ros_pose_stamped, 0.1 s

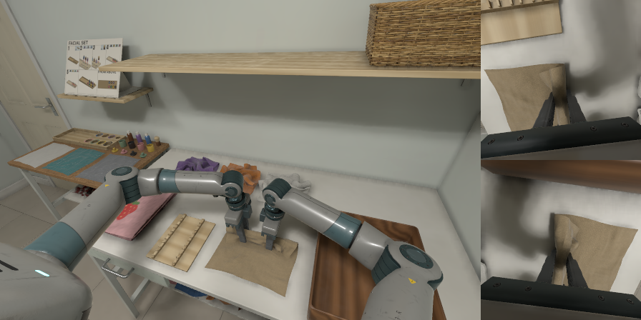R 619 -60 818, 4 8 -100, -100 1 -4, 25. L 621 42 817, 4 -9 -99, 100 -1 4, 27. Base. Camera 101 -190 1533, 77 33 -54, 36 -93 -7
right_pose: {position: {x: 0.6192, y: -0.0596, z: 0.8176}, orientation: {x: -0.702, y: 0.711, z: 0.015, w: 0.045}}
right_gripper: {position: 0.0248}
left_pose: {position: {x: 0.6206, y: 0.0423, z: 0.8171}, orientation: {x: 0.710, y: 0.702, z: -0.017, w: 0.047}}
left_gripper: {position: 0.0267}
base: {forward: 0.0000, left: 0.0000, turn_left: 0.000}

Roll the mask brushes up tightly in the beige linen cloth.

right_pose: {position: {x: 0.6177, y: -0.0596, z: 0.8194}, orientation: {x: -0.701, y: 0.706, z: -0.031, w: 0.091}}
right_gripper: {position: 0.0203}
left_pose: {position: {x: 0.6191, y: 0.0423, z: 0.8189}, orientation: {x: 0.710, y: 0.697, z: 0.029, w: 0.093}}
left_gripper: {position: 0.0220}
